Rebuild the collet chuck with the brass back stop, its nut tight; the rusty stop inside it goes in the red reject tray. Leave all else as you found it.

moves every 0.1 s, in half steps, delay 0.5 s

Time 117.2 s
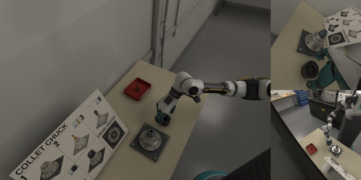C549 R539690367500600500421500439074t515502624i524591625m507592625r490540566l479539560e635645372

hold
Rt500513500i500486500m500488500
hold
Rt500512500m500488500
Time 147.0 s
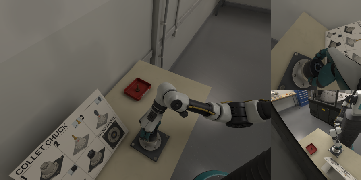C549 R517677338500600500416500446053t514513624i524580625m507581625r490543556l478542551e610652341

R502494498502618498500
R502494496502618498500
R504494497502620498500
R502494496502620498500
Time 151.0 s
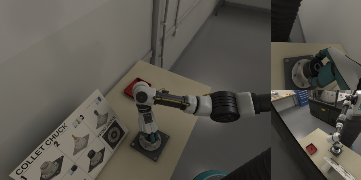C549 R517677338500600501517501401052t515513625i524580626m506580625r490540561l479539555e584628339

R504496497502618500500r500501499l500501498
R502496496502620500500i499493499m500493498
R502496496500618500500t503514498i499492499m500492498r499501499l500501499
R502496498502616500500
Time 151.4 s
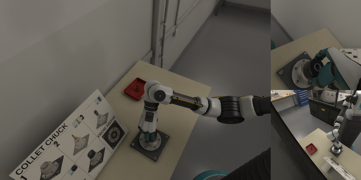C549 R517677339501600500457500410053t514513624i524580625m507581625r490541558l479540553e600643344

R502496498502616500500t503515498r499501499l500501500
R502496496502618500500i499491499m500491498r500502499
R502496496502618498500
R502496496502618496500
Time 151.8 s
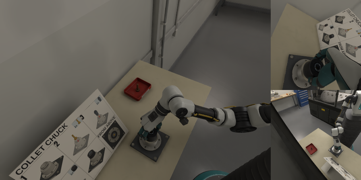C549 R517677338500600499405500470053t514513625i524581625m506581625r490542557l478541551e613654336

R502494496502620496500
R502494496502620498500
R502494496502620498500
R502494496502620498500
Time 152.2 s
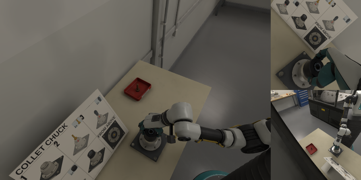C549 R517677339499600499413500549053t515513624i524581625m506581625r490543556l478542551e613656316

R502494496502612498500t501513499i499493499m500493499
R504494497500576498500t500505500i500497500m500497500
R504494498500528498500t500499500i500501500m500501500
R504496498500468498500t500497500i500503500m500503500
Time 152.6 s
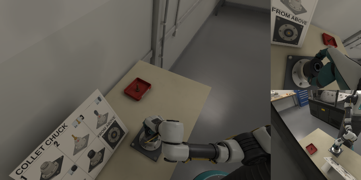C549 R517677339499600499478501597053t516513624i524580625m506581625r490543556l478542551e601647307

R502496496500420500500t500496500i500505500m500505500
R504496497500394500500t500494500i500506500m500506500r500498504l501498502
R504496498500386500500t499496500m500504500r500499503l500499503
R502498500500382500500i500502500r500498507l501498506
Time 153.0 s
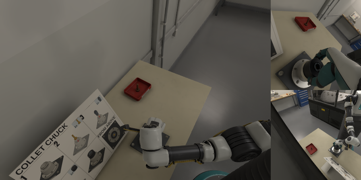C549 R517677339500600500530500595055t516511625i524581625m506581625r490543556l478542551e590636308

R500498500500382500500r500499504l500499504
R500496500500382502500r500500504
R502496498500380502500r500500502l500500502
R502496498500382502500t500501500r500500502
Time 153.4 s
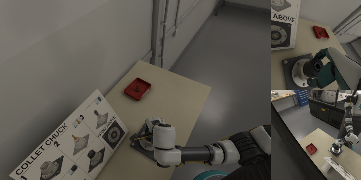C549 R517677338500600500466500594066t516506625i524587625m506587625r490542558l478541553e603649308

R502496496500386500500r500500502
R502496498498384500500r500500502l501500501
R500496498498382500500r500499501
R500496498498382500500r500499501
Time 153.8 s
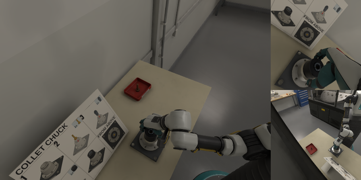C549 R517677339500600500408500539067t515506625i524588625m506587625r490541563l478540557e613656318

R500496498498384498500l500499501
R502496498498382498500
R502496498496384498500
R502494498496396498500t500504500i500495500m500495500
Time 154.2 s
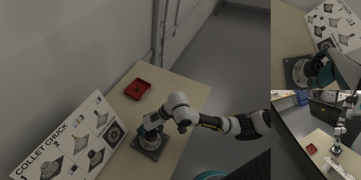C549 R517677339500600501409501460066t515506625i524588625m506587625r490541565l479540559e612653338

R502492496498410500500
R502494498500422500500t500504500i500495500m500495500
R504494498500436500500t500504500i500495500m500495500
R504494497500462500500t500504500i500495500m500496500
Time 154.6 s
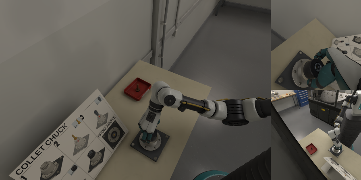C549 R517677339500600501466501406066t515506625i524588625m506587625r490540566l479539559e598641344

Rt500499500m500499500
Rt500507500i499498500m500498500
Rt500516498i499495499m500494498r500500497l501501498
Rt501525496i499490499m500490498
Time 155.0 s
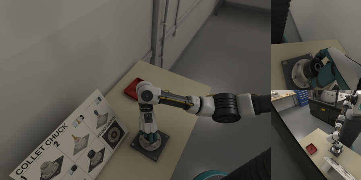C549 R517677339500600500522500402057t515510625i524582625m506582625r490540566l478539559e583626338

R502496498r500500497l501501497
R502496498500508500500t501528494i499487498m500487497r500500497l501500497
R502496498500532500500t501528494i499486498m499486497r500500497
R502494496500558500500r500500497l500500498
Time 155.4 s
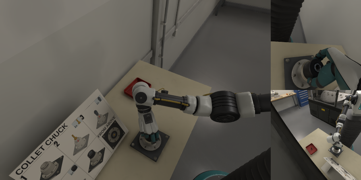C549 R517677338500600500527500404054t515511625i523580625m506580625r490540565l479539559e582624337

R504496497500574500500t501526495i499487498m499487497r500500497l500500498
R502496498500588500500t502525495i499488498l500500498
R502496498502602500500t504523496i498489498m500488497r500501497l500501498
R502496498502610502500t506521497i498491499m500489498l500501498
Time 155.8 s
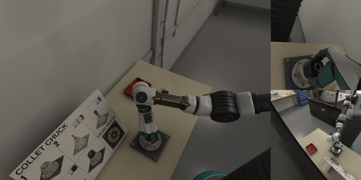C549 R517677339500600500519500402052t515513624i524580625m507580625r490540561l479539555e584627339

R500496498500610502500t508519497
R500496498500612502500t510518498i497492499m499489498r499501499l500501499
R502496498500600500500t513517498
R504496497500560500500i497491499m499490498r500501499l500501499
